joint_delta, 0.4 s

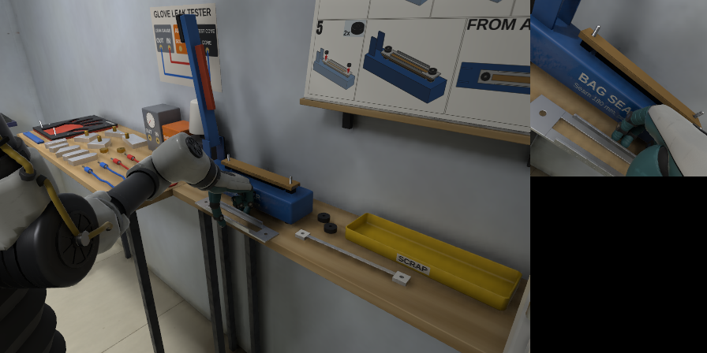R joints 2 5 82 -28 -53 52, 460 -335 11, 9 -7 -99, 76 -64 11, 49, tips 15 15 124, 24 79 125, 6 78 125, -10 40 63, -21 39 57. Torso joints 454. Base. Camera -236 -478 424, 91 9 -41, 8 -100 -3

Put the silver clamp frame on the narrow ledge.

R499503514509488491504t500500500i500499500m499508500r500500502l500500502 B500500500
